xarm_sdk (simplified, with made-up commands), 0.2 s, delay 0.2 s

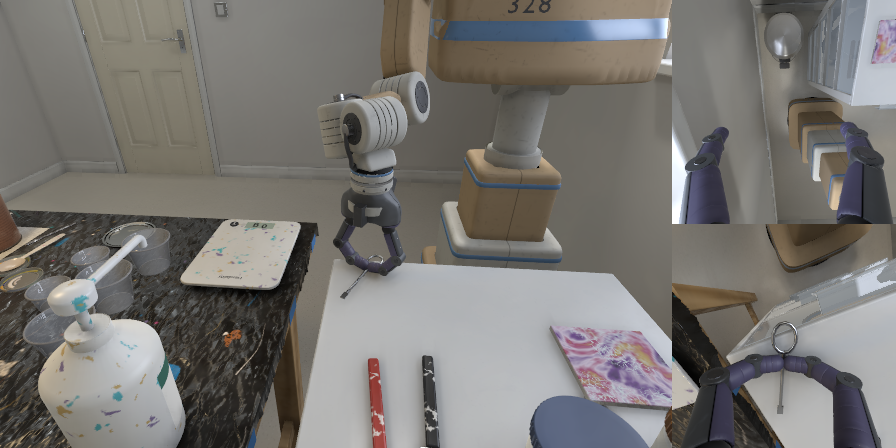R 427 -331 153, 0 0 -100, 41 91 0, 0, tips 0 -8 129, 0 7 130. L 455 280 416, 0 0 -100, 0 -100 0, 126, tips 0 75 146, 0 -74 147. Camera 914 -324 514, -87 -10 -49, -11 99 -1
right.set_servo_cartesian([427.0, -330.5, 152.6, 179.9, -0.1, 155.8])
right.set_gripper_position(0)
right.move_thumb(0.0, -8.3, 129.1)
right.move_index(0.0, 6.6, 129.8)
left.set_servo_cartesian([455.2, 280.5, 416.3, -180.0, 0.1, 0.0])
left.set_gripper_position(850)
left.move_thumb(0.0, 74.6, 146.0)
left.move_index(0.0, -74.1, 146.5)

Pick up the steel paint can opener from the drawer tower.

right.set_servo_cartesian([416.8, -341.7, 151.7, 179.9, 0.0, 172.7])
right.set_gripper_position(3)
right.move_thumb(0.0, -6.0, 128.1)
right.move_index(0.0, 2.1, 127.7)
left.set_servo_cartesian([455.1, 280.6, 416.3, -179.9, 0.1, 0.0])
